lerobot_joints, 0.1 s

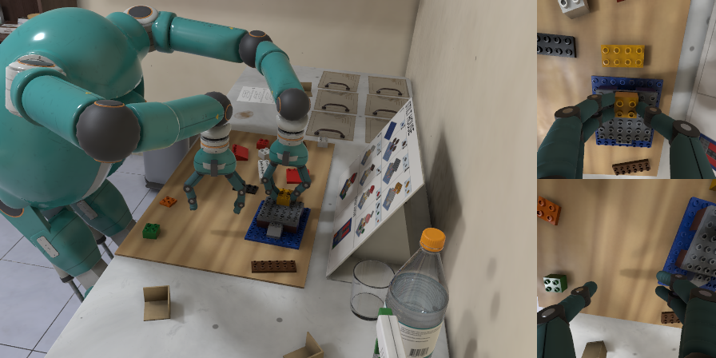R joints 112 65 -87 123 90 -76 66, 420 -139 80, 0 0 -100, 96 28 0, 81, tips 0 -50 146, 12 49 147, -12 48 147. L joints 111 28 -79 69 -90 85 65, 558 -25 65, -2 0 -100, 100 0 -2, 25, tips 0 21 144, 12 -22 146, -12 -22 146. Torso joints 385. Base. Camera 738 -1040 739, -18 83 -52, 97 24 4
{"right_j1.pos": 111.9, "right_j2.pos": 65.5, "right_j3.pos": -87.2, "right_j4.pos": 122.9, "right_j5.pos": 90.4, "right_j6.pos": -76.4, "right_j7.pos": 65.5, "right_grip.pos": 64, "right_thumb_x.pos": 0.0, "right_thumb_y.pos": -49.7, "right_thumb_z.pos": 145.5, "right_index_x.pos": 11.5, "right_index_y.pos": 48.7, "right_index_z.pos": 146.6, "right_middle_x.pos": -11.5, "right_middle_y.pos": 48.3, "right_middle_z.pos": 146.8, "left_j1.pos": 111.4, "left_j2.pos": 28.3, "left_j3.pos": -78.9, "left_j4.pos": 69.1, "left_j5.pos": -89.7, "left_j6.pos": 84.8, "left_j7.pos": 64.7, "left_grip.pos": 20, "left_thumb_x.pos": 0.0, "left_thumb_y.pos": 20.5, "left_thumb_z.pos": 144.5, "left_index_x.pos": 11.5, "left_index_y.pos": -21.7, "left_index_z.pos": 146.2, "left_middle_x.pos": -11.5, "left_middle_y.pos": -21.6, "left_middle_z.pos": 146.1, "t1.pos": 384.8, "forward.pos": 0.0, "left.pos": 0.0, "turn_left.pos": 0.0}

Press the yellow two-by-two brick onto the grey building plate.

{"right_j1.pos": 111.9, "right_j2.pos": 65.5, "right_j3.pos": -87.2, "right_j4.pos": 122.9, "right_j5.pos": 90.4, "right_j6.pos": -76.4, "right_j7.pos": 65.5, "right_grip.pos": 64, "right_thumb_x.pos": 0.0, "right_thumb_y.pos": -49.4, "right_thumb_z.pos": 145.5, "right_index_x.pos": 11.5, "right_index_y.pos": 49.1, "right_index_z.pos": 146.6, "right_middle_x.pos": -11.5, "right_middle_y.pos": 48.2, "right_middle_z.pos": 146.8, "left_j1.pos": 111.1, "left_j2.pos": 28.7, "left_j3.pos": -79.1, "left_j4.pos": 70.1, "left_j5.pos": -90.0, "left_j6.pos": 84.4, "left_j7.pos": 65.3, "left_grip.pos": 8, "left_thumb_x.pos": 0.0, "left_thumb_y.pos": -6.5, "left_thumb_z.pos": 131.4, "left_index_x.pos": 11.5, "left_index_y.pos": 2.8, "left_index_z.pos": 136.7, "left_middle_x.pos": -11.5, "left_middle_y.pos": 1.6, "left_middle_z.pos": 137.2, "t1.pos": 384.7, "forward.pos": 0.2, "left.pos": 0.1, "turn_left.pos": 0.0}
